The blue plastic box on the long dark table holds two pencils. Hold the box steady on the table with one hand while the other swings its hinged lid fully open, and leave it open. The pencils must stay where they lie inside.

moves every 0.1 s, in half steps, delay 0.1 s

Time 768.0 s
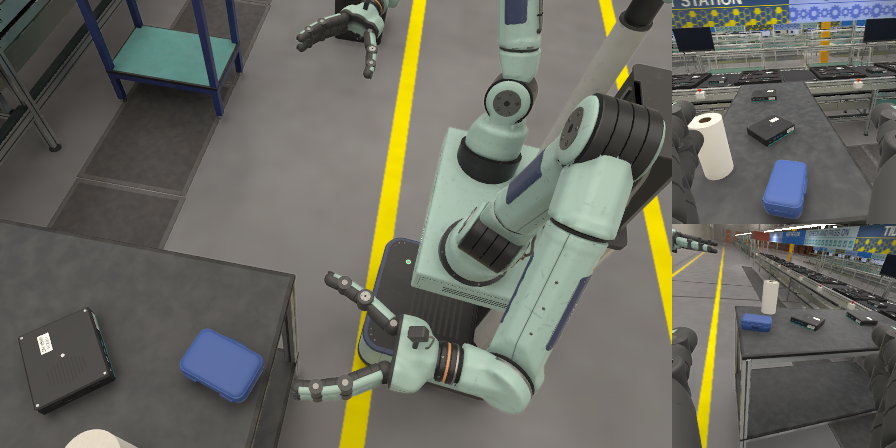C557 R513686494451511414413492548152t500408677i515590678m485590678e611620534 L503678317404507526526498597153t500592677i515409678m485409678e594610356

hold
R496504489502500500500t500504500i500497500m500497500 L498506500t500496500i500504500m500504500
R488510471505498503500t500507500i500493500m500493500 L496514499498502498500t500495500i500505500m500505500
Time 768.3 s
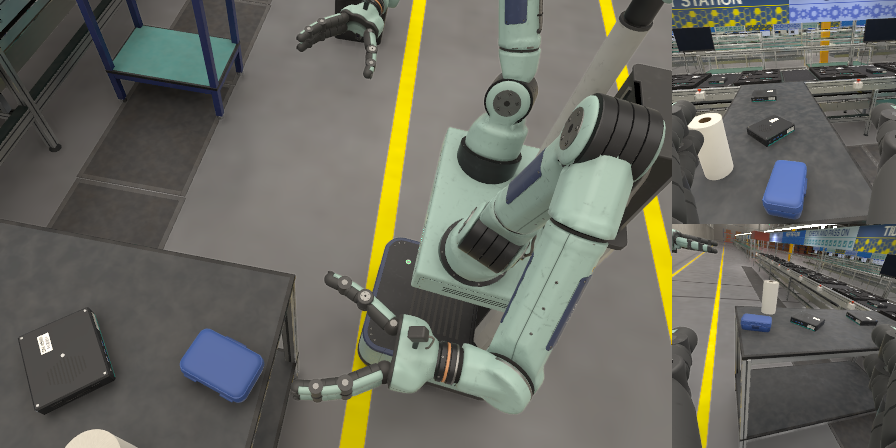C557 R512686494451511414413491548152t500408677i515590678m485590678e611620534 L503678317404507526526498597153t500592677i515409678m485409678e594610356

R480518449509498506500t500510500i500490500m500490500 L492524500497502495500t500495500i500505500m500505500
R471524433513498507500t500510500i500490500m500490500 L488532499495502495500t500497501i500502501m500502501
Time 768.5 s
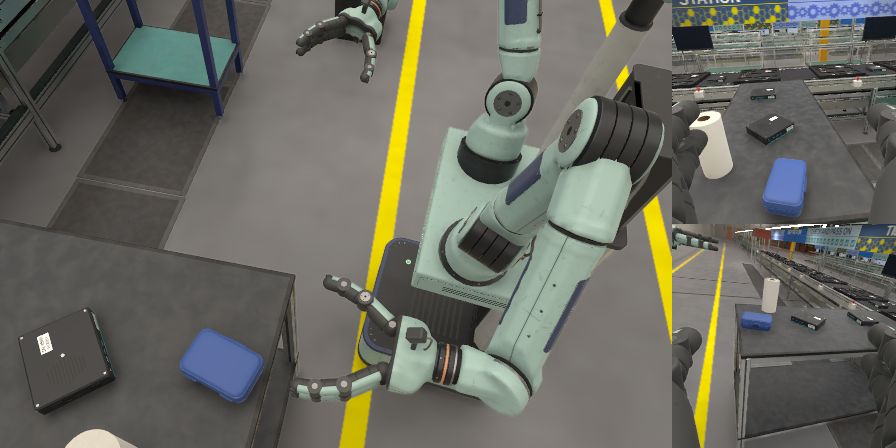C557 R511687490451513414413489547148t500414677i515585679m485585679e610620534 L503680317404508527527499596152t500588677i515414678m485414678e594610355

R468526420514496509500t500509500i500490500m500490500 L486540499495504495500t500488504i500509503m500509503
R464528409516496510500t500507500i500490500m500490500 L484546497495504493500t500499500i500501500m500501500
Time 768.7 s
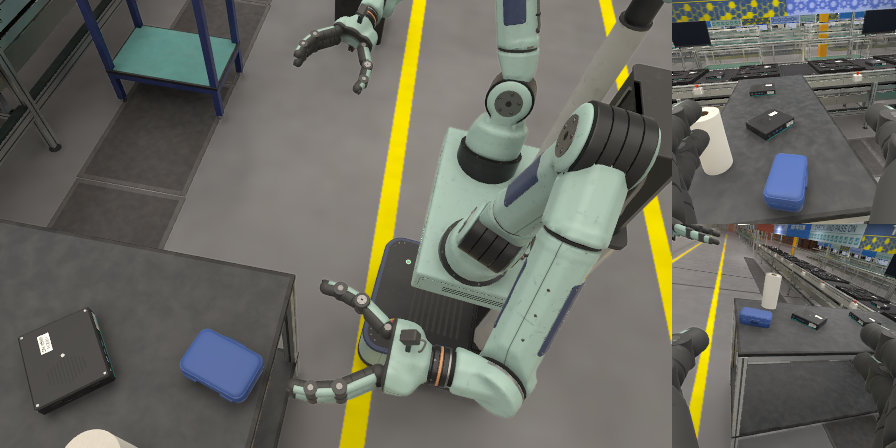C557 R508690482452516414413484546135t500420677i515578679m485578679e607620533 L502684317404510527528500596149t500586677i515415679m485415679e592611354

R462530400518496510500t500506499i500490499m500490499 L484548497494504491500t500493502i500507501m500507501
R462528398518498510500t500506499i500490499m500490499 L486546499493504492500t500488502i500510502m500510502
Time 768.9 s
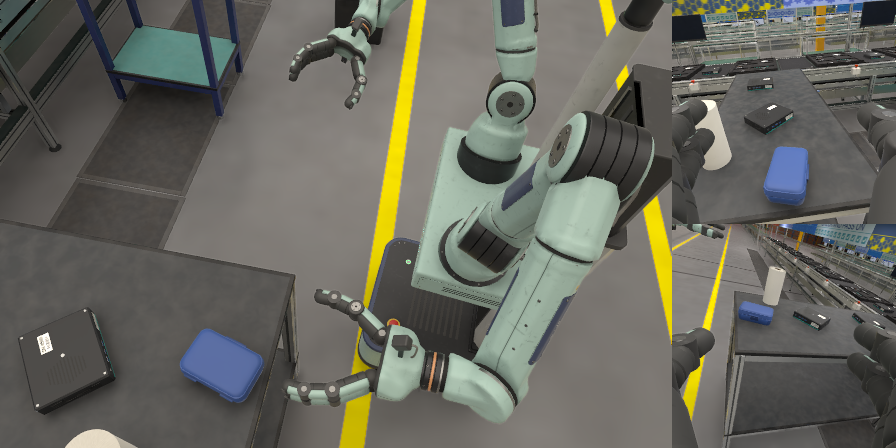C557 R504693472453519414412478543124t500425677i515572679m485572679e603621532 L500689316405513529529501596140t500581679i515419680m485419680e590612350

R462526400518498510500t500506500i500489500m500489500 L486548499493504492500t500504498i500496498m500496498
R460526400518498510500t500507500i500489500m500489500 L486548499495504493500i500493498m500493498
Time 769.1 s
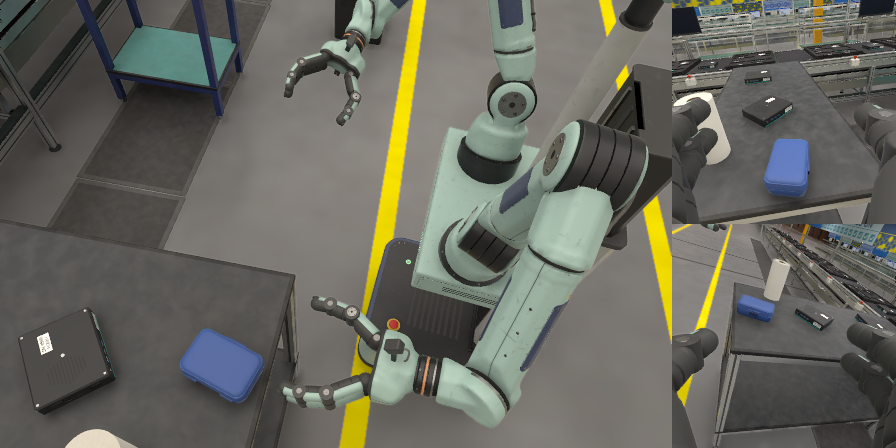C557 R500696461453522414413472540114t500429676i515565678m485565678e598621529 L499694317406517530531503595128t500574680i515425681m485425681e587613347

R460526400516498510500t500508500i500489500m500489500 L486548497495504493500
R462526398516496510500t500509500i500495500m500495500 L486548497493504492500
